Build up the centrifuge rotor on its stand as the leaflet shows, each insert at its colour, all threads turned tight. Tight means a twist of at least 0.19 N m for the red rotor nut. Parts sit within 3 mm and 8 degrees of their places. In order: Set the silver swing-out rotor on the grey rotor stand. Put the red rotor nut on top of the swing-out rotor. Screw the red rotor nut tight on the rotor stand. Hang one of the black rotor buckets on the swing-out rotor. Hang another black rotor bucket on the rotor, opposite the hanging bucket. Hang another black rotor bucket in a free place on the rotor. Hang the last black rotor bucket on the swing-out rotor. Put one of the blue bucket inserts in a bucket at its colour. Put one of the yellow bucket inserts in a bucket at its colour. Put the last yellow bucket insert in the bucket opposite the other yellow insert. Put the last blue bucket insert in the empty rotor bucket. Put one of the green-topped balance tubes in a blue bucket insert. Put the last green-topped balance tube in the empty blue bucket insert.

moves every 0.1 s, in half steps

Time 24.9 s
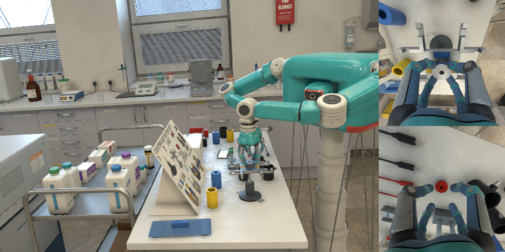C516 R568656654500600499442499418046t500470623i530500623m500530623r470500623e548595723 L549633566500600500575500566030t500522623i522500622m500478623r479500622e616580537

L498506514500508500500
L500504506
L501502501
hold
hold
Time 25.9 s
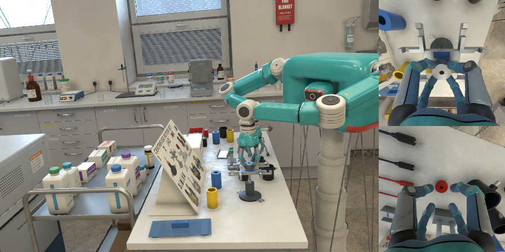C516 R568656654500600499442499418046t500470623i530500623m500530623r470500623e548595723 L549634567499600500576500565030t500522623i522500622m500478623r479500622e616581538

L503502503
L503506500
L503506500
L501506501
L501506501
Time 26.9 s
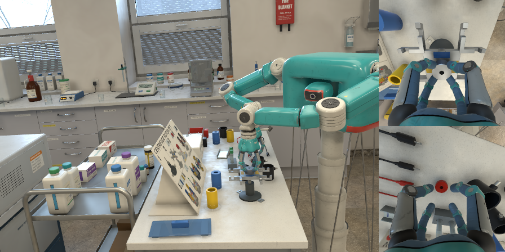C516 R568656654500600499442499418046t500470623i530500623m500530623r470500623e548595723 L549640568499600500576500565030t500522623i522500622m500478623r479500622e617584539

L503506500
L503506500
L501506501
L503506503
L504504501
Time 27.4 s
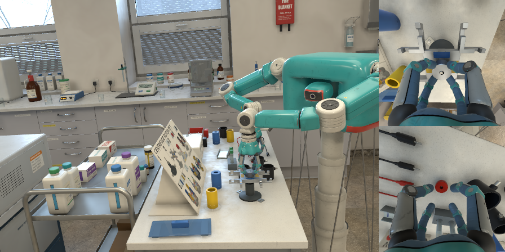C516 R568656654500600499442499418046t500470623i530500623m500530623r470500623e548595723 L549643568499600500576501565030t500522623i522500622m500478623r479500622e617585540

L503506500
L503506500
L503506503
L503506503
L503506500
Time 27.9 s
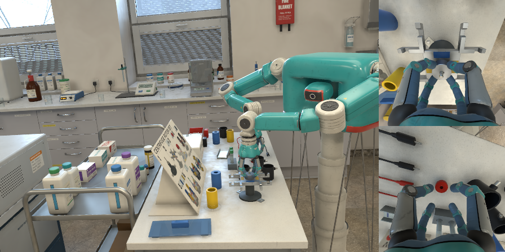C516 R567656654500600499442499418046t500470623i530500623m500530623r470500623e548595723 L549646568499600500576500565030t500522623i522500622m500478623r479500622e617586540

L503506500
L501504501
hold
hold
L503502500t500478489i471500484m500529484r527500485
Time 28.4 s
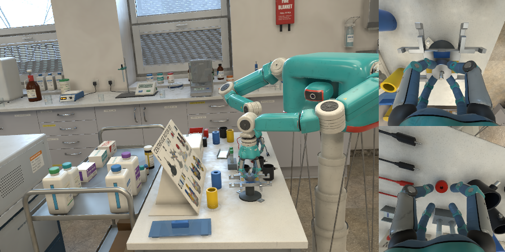C516 R568656654500600499442499418046t500470623i530500623m500530623r470500623e548595723 L549647568499600500576500565030t500522623i522500622m500478622r479500622e617587541

Lt500485494i483500493m500521490r518500492
Lt500506503i512500505m500499502r487500505
Lt500533505i550500500m500471505r449500501
Lt500543502i568500488m500458503r431500489
Lt500538498i558500482m500461499r446500485
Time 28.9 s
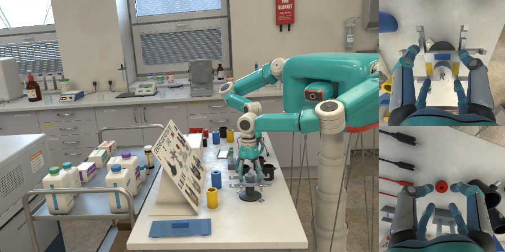C516 R567656654500600499442499418046t500470623i530500623m500530623r470500623e548595723 L549647568499600500576500565095t500557628i573500623m500448628r434500626e617587541

Lt500522495m500471495r457500484
Lt500510496r485500490
Lt500505498i506500495m500492497r490500492
hold
R501504501 Lt500501500r495500496
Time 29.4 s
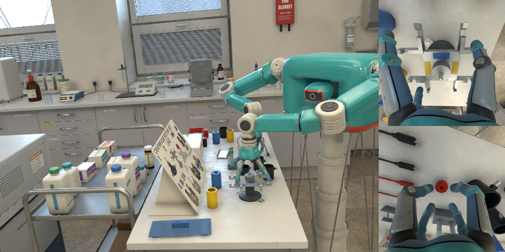C516 R568657654500600499442499418046t500470623i530500623m500530623r470500623e548595723 L549648567499600500576500565126t500573623i595500609m500428623r405500610e617587541

R503514500501500499500
R504528501
R503542503
R500544503501500501500t500505500i495500500m500495500r505500500
R501534501
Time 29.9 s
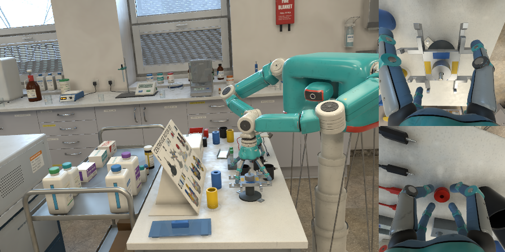C516 R568666654500600501443501418042t500473623i528500623m500528623r472500623e550599722 L549647567499600500576500565126t500573623i596500609m500428623r404500608e617587541

R501520501t500505500i495500500m500494500r506500500
R501506501t500505500i495500500m500494500r506500500
Rt500505500i495500500m500494500r506500500
Rt500505500i495500500m500494500r506500500
Rt500505500i495500500m500497500r506500500
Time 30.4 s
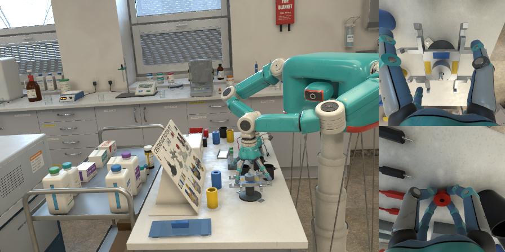C516 R568668654500600501443501418029t500479624i522500624m500521624r479500624e551601722 L549647567499600500576500565126t500573623i596500609m500427623r404500608e617587541

Rt500503499i496500499m500495498r505500498
Rt500508496i488500494m500486493r513500493
Rt500513493i480500490m500479489r520500489 L501494501
R500496500t500515492i478500488m500478488r521500488 L501488501
R501490499t500514493r520500490 L501478501
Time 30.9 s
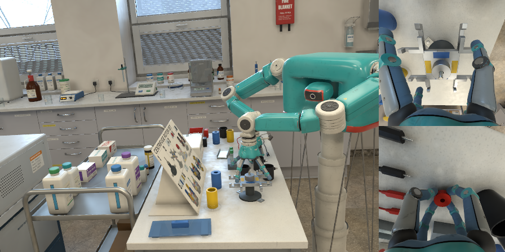C516 R568668654500600501442501418026t500481623i521500623m500520623r481500622e551601722 L549647567499600500576500565126t500573623i596500609m500427623r404500608e617587540

R501482499r519500490 L503468500501500501500
R501472496500496500500 L510462498503500503500t500492500m500508500
R498456487500488500500 L522460493507498507500t500488500m500512500
R496440480500482500500 L539466486512496513500t500489500m500511500
R494424471500474500500 L555476480517494517500t500491500m500511500
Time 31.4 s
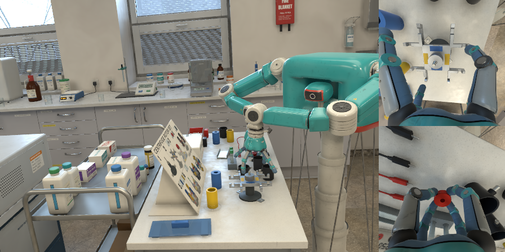C516 R567657650500600501451501413026t500481623i521500623m500520623r481500622e547597720 L555637565491599507575502567107t500561624i596500608m500440623r404500608e622586530

R494412462500468500500 L569484476521494521500t500494500m500511500
R493410456500466500500 L575488476524494524500t500495500m500511500e604544419
R491420450500464500500 L576490474526494525500t500495500m500511500e615546431
R491436438500464500500 L578490476526494525500t500493500m500511500
R486456426500466500500 L578490476524494524500t500492500m500510500
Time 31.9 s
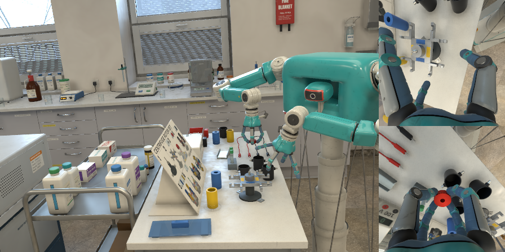C516 R564636636500600500483500401026t500481623i521500623m500520623r481500622e538587705 L575634558467590528569503572081t500551624i596500608m500456623r404500608e651596509

R482476415500466500500 L576492474525492523500t500492500m500505500
R482490406500464500500 L576490474526492525500t500492500m500503500
R481496400500464500500m501479489 L578490476526494525500t500493500m500502500
R481496400500464500500m501479489 L572492476524494524500t500501499m500505499
R481498400500464500500m501479489 L562492478521494521500t500497499i498500502m500511498r503500502
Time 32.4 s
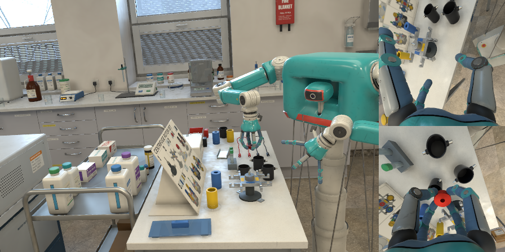C516 R558634609501600501518501402026t500481623i521500623m500520623r481500622e537585680 L595632551446572544564501577067t500543623i596500608m500462623r404500608e688599502

R480498402499464501500m501479489 L550494483517494517500i501500500m500502499r501500500
R479498401499464501500m502479489 L533496490511496512500m500497500r499500499
R479496401499466501500m502479489 L518496495506498505500
R479496401497466500500m502479489 L508498497m500496501r499500500
R480498405499466501500m502479489r518500491
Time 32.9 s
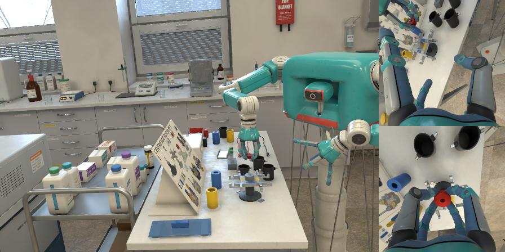C516 R552635581501600500549500413026t500481623i521500623m500520623r481500622e543581655 L601631548440564547562500579064t500539623i595500609m500461623r403500608e703597502

R484502416499468501500m502479489
R486506434500476500500m502479489
R489510455500484500500m502479489
R494510473499490501500m502479489
R498508490m502479489
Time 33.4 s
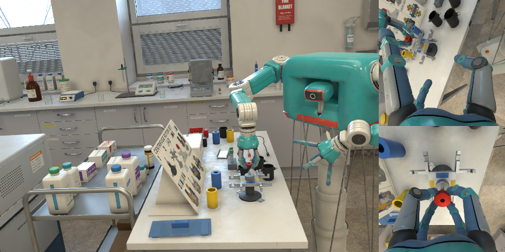C516 R549637567501600501564500423026t500481623i521500623m500520623r481500622e553578639 L601631548440564547562500579065t500539623i595500610m500461623r404500609e703597502

R500504500m502479489
Rm502479489
R501498501i478501488m502479489
Rm503479489r518501491
Ri478501488m503479489r518501491
Ri478501488m503479489r518501491
Ri478501488m503479489r518501491
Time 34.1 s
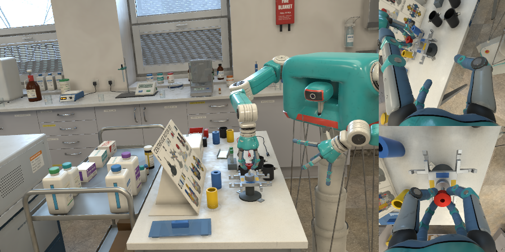C516 R549638567500600500564500423026t500481623i521500623m500520623r481500622e554579639 L601631548440564547562500579065t500539623i595500610m500461623r404500609e703597502

Ri478501488m503479489r518501491
Ri478501488m503479489r518501491
R501498501i479500489r520500489
R501502501
R501506501
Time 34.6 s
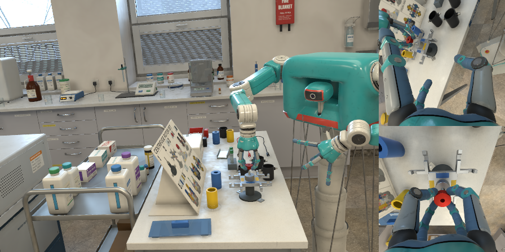C516 R549639567500600500564500423026t500481623i521500623m500520623r482500622e554579639 L601631548440564547562500579065t500539623i595500610m500461623r404500609e703597502

R503508500
R503508500
R501508501
R501508501
R501508501
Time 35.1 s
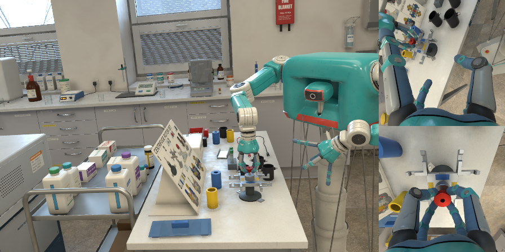C516 R549642567500600500564500423026t500481623i521500623m500520623r482500622e554581638 L601631548440564547562500579065t500539623i595500610m500461623r404500609e703597502

R501508501
R501508501
R501506501
hold
hold
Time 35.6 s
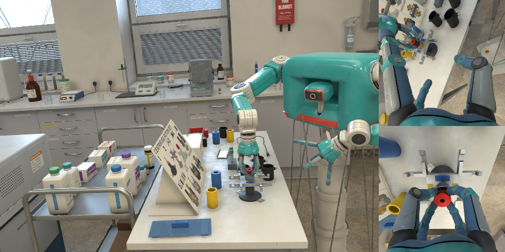C516 R549644567500600500564500423026t500481623i521500623m500520623r482500622e555582638 L601631548440564547562500579065t500539623i595500610m500461623r404500609e703597502

R503500500500516500500
R503500500500552500500
R503500500500580500500
R503500500499590501500
R503500500499592501500
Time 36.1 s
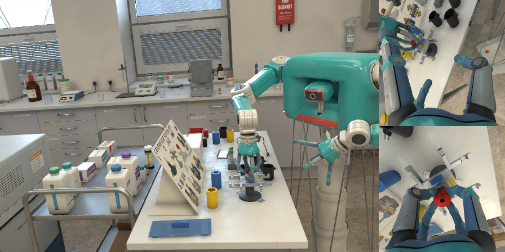C516 R549644567500600501518501402026t500480623i521500623m500519623r481500622e555583638 L601631548440564547562500579065t500539623i595500610m500461623r404500609e703597502

R503500500499594499500
R501500499499594499500
R501498499499592501500
R501498499499592501500
R503498497500592500500
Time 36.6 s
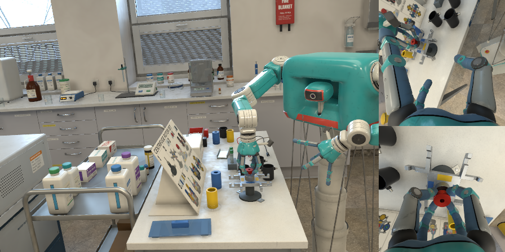C516 R549644567501600500430501429026t500480623i521500622m500519623r481500622e556586639 L601631548440564547562500579065t500539623i595500610m500461623r404500609e703597502

R503498497500592500500
R501496499499592501500i481500490
R501496499499592501500
R501496499499592501500
R501496499499576501500
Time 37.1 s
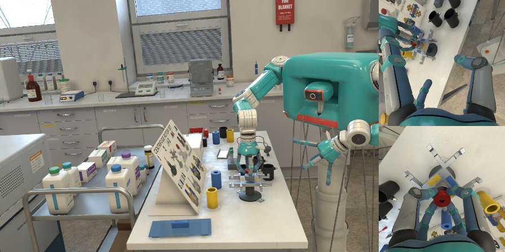C516 R549644567501600500400501506026t500480623i520500622m500520623r481500622e558590639 L601631548440564547562500579065t500539623i595500610m500461623r404500609e703597502

R500496497499552501500
R500496497499536501500
R501496499499532501500
R501496499500532500500
R500496497500530500500
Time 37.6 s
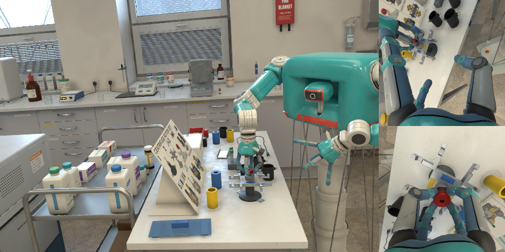C516 R549644567501600501408500539026t500480623i520500622m500520623r481500623e559591638 L601631548440564547562500579065t500539623i595500610m500461623r404500609e703597502

R500498500499488501500
hold
hold
hold
hold
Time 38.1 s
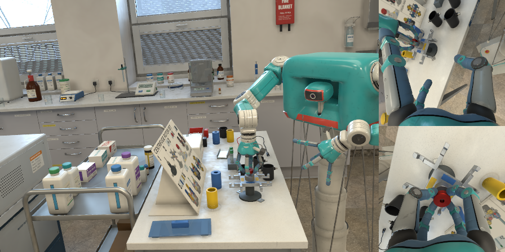C516 R549644567500600500405500532026t500480623i520500622m500520623r481500622e559591639 L601631548440564547562500579065t500539623i595500610m500461623r404500609e703597502

R500498500500538500500t500514493i481499492m499479490r521499489
R500498500500578500500m499479490r521499489
R500498500500594500500m499479490r521499489
R500498500500594500500i481499491m499479489r521499489
R500498500499594501500i481499491m498479489r521499489e505508497
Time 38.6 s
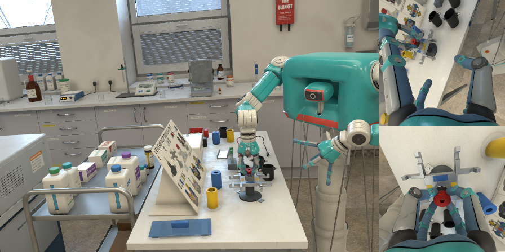C516 R549644567501600500451500587026t500480623i520500623m500520623r481500623e561594638 L601631548440564547562500579065t500539623i595500610m500461623r404500609e703597502

R500498500500586503500i481499491m498479489r521499489
R501498501500554500500i481499491m498479489r521499489
R501498501500520500500i481499491m498479489r521499489
Ri481499491m498479489r521499489
Ri481499491m498479489r521499489
Rt500511495i485499493m498484492r516499492
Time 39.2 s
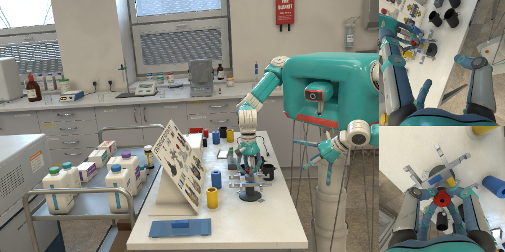C516 R549644567500600500482500598026t500480623i520500623m500520623r481500622e562595638 L601631548440564547562500579065t500539623i595500610m500461623r404500609e703597502

R500498500500498500500t500504499i495500498m499494498r506500498
R500498500500488500500t500499500i501500500m500501500r499500500
R501498501500452500500t500498500i502500500m500502500r498500500
R499498501500414500500t500497500i503500500m500503500r497500500
R500498500500394500500t500496500i503500500m500503500r497500500
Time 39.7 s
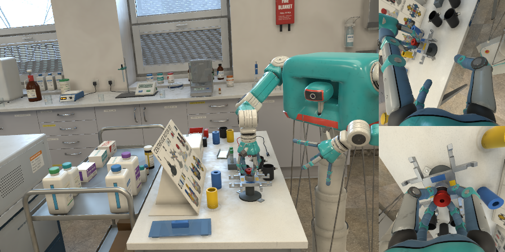C516 R549644567500600500449500586031t500478623i523500623m500522623r478500623e561594638 L601631548440564547562500579065t500539623i595500610m500461623r404500609e703597502

R501496501501392499500r497500500
R501496501501392499500t500499500
R500496500500392500500t500499500m500502500r498500500e487482502
R500496500500392500500
R501496501500392500500
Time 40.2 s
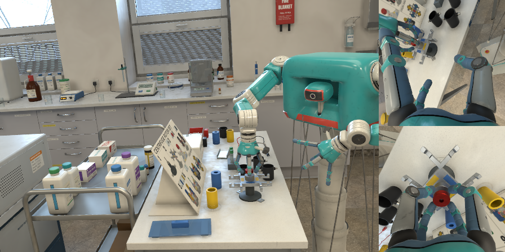C516 R549643567500600500400500500038t500474623i526500623m500526623r475500623e558590639 L601631548440564547562500579065t500539623i595500610m500461623r404500609e703597502

R501498501500392500500r499500500
R501496501500392500500
R501496501501392499500
R501496501501392499500
R501498501500392500500
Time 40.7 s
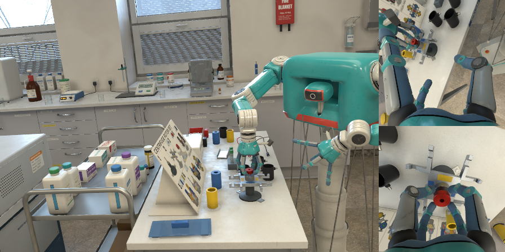C516 R549643567500600500448500415038t500474623i526500623m500526623r474500623e557587639 L601631548440564547562500579065t500539623i595500610m500461623r404500609e703597502

R500496500500392500500e493484499
R500496500500392500500
R501496501500392500500
R501496501500392500500
R501496501500392500500
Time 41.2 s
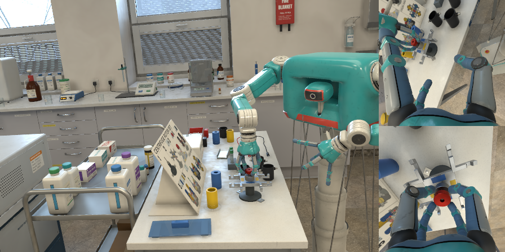C516 R549643567500600500538500407038t500474623i526500623m500526623r474500623e555584639 L601631548440564547562500579065t500539623i595500610m500461623r404500609e703597502

R501498501501394501500
R501498501501394501500
R503496500500392500500
R500496500500392500500e496486499
R500496500500392500500
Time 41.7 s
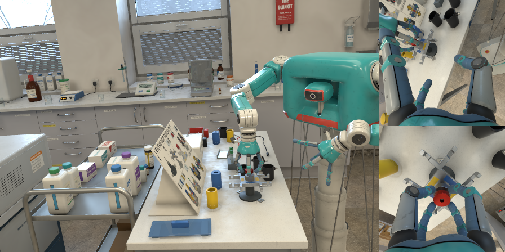C516 R549643567500600500600500494038t500474623i526500623m500526623r474500623e554582639 L601631548440564547562500579065t500539623i595500610m500461623r404500609e703597502

R501496501501392499500
R501498501501392499500
R501496501500392500500t500504500i496500500m500495500r504500500
R501496501500392500500t500505500i495500500m500494500r505500500
R501496501500400500500t500505500i495500500m500494500
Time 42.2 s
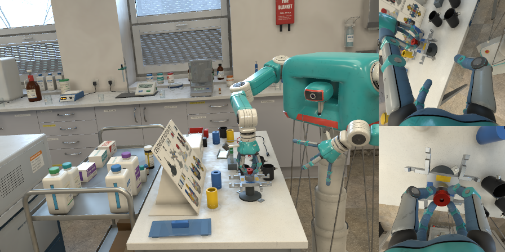C516 R549643567501600500557499582032t500477623i523500623m500523624r477500623e554580639 L601631548440564547562500579065t500539623i595500610m500461623r404500609e703597502

R501498501500438500500t500505500i495500500m500494500r505500500
R501498501500478500500t500501500i495500500m500499500r505500500
Rt500503498i495500498m500493497r505500498
Rt500509496i487500494m500485493r513500494
Rt500515493i480500489m500478488r520500489
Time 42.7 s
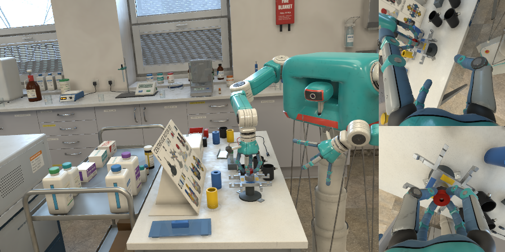C516 R549643567501600500532500595027t500480623i520500623m500520623r479500623e554580639 L601631548440564547562500579065t500539623i595500610m500461623r404500609e703597502

Rt500515493i479500488m500478488r521500489
R500496500499524501500i480500489e499494499
R500496500499566501500
R500496500500596500500
R500496500500606500500
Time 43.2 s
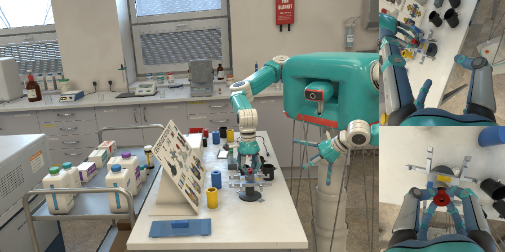C516 R549643567501600500569500573026t500481623i519500623m500520623r480500623e554580639 L601631548440564547562500579065t500539623i595500610m500461623r404500609e703597502

R500496500501608501500
R500496500501606501500
R500496500500606500500e500502500
R500496500499608501500
R500496500501608501500
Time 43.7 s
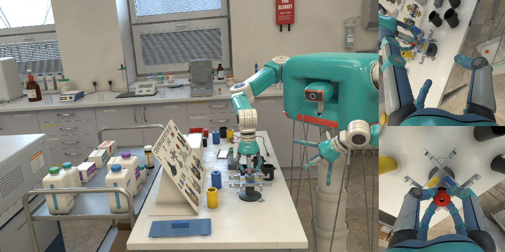C516 R549643567501600501598500479026t500481623i519500623m500520623r480500623e554582638 L601631548440564547562500579065t500539623i595500610m500461623r404500609e703598502

R500496500500606500500
R500496500499606501500
R500496500500608500500
R500496500500608500500e503504497
R500498500501608501500
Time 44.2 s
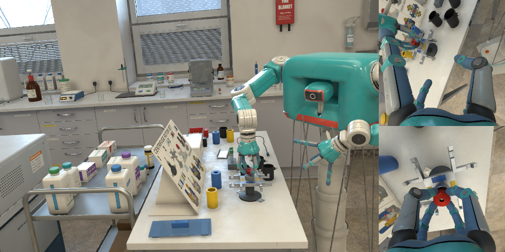C516 R549643567501600501534500406025t500480623i519500623m500519623r480500623e555584638 L601631548440564547562500579065t500539623i595500610m500461623r404500609e703597502

R500496500501606501500
R501496501500606500500
R501498501499606501500
R501498501499606501500
R501496501500608500500e503506500
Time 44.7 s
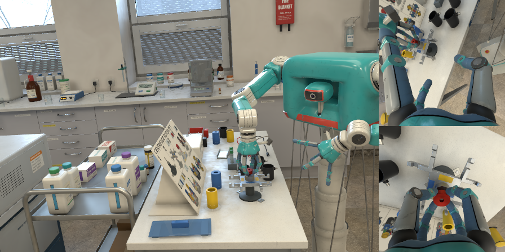C516 R549643567501600500438501421025t500481623i519500623m500519623r480500623e557587639 L601631548440564547562500579065t500539623i595500610m500461623r404500609e703597502

R501496501500608500500
R501498501500606500500
R501498501500606500500
R501498501501606501500
R501496501501606501500
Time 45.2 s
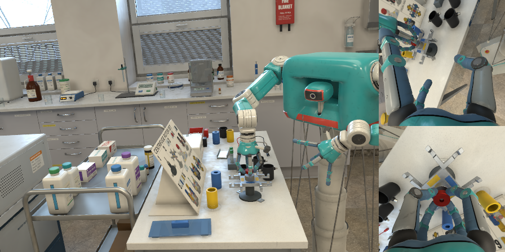C516 R549643567501600500401501511025t500481623i519500623m500519623r480500623e558590639 L601631548440564547562500579065t500539623i595500610m500461623r404500609e703597502

R501498501500608500500e504510501
R501498501499608501500
R501496501499606501500
R501498501500606500500
R501498501500584500500
